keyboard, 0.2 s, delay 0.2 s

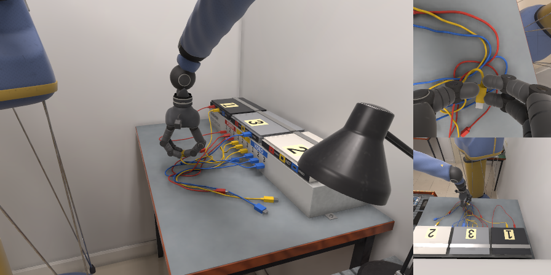R -85 398 858, -5 100 6, -98 -6 17, 5, tips 0 -16 159, 15 10 161, -15 14 161. Camera 464, 0 36 93, 100 1 0

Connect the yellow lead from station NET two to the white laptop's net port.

> x5
